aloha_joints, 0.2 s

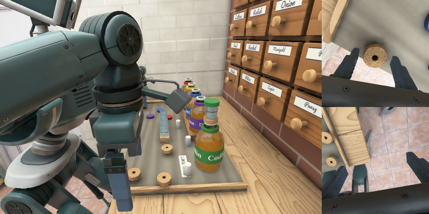R joints 118 80 -95 130 -72 104 -129, 310 -318 233, 0 0 -100, 0 -100 0, 110. L joints 116 118 -121 122 -105 90 -152, 238 493 50, 0 1 -100, 35 -94 -1, 59. Torso joints 336. Base. Camera 371 -546 443, -2 93 -38, 100 0 -5
[2.027, 2.057, -2.117, 2.126, -1.824, 1.567, -2.658, 0.54, 2.063, 1.404, -1.666, 2.261, -1.253, 1.817, -2.250, 1.00, 0.336, 0.000, 0.000, 0.000]

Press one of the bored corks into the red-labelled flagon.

[2.031, 2.061, -2.148, 2.119, -1.841, 1.542, -2.661, 0.54, 2.062, 1.405, -1.667, 2.261, -1.255, 1.815, -2.250, 1.00, 0.336, 0.000, 0.000, 0.000]
